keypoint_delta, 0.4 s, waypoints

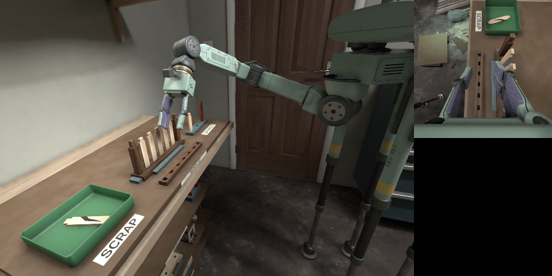R -122 205 557, -23 80 -55, -93 -1 37, 44. Camera 370, -3 43 90, 100 7 0

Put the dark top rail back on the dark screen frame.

R521588519499493492499494492
